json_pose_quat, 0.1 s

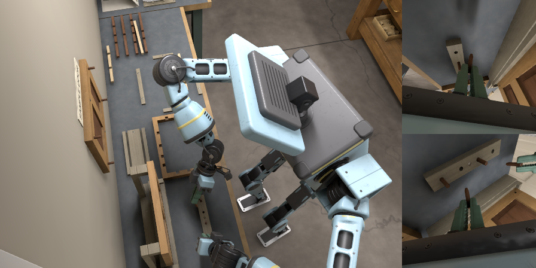R 450 -17 84, 55 35 -76, 18 84 51, 7. L 479 125 83, 1 -59 -81, 82 -45 34, 7. Base. Camera 636 384 1374, -23 -43 -87, -88 47 0
{"right": {"position": [0.450, -0.017, 0.084], "rotation": [0.254, 0.161, 0.925, 0.233], "gripper": 0.007}, "left": {"position": [0.479, 0.125, 0.083], "rotation": [0.277, 0.841, 0.445, -0.138], "gripper": 0.007}, "base": [0.000, 0.000, 0.000]}

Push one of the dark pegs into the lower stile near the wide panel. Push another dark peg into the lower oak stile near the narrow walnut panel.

{"right": {"position": [0.455, -0.025, 0.085], "rotation": [0.245, 0.311, 0.885, 0.246], "gripper": 0.000}, "left": {"position": [0.486, 0.129, 0.085], "rotation": [0.283, 0.875, 0.384, -0.076], "gripper": 0.000}}
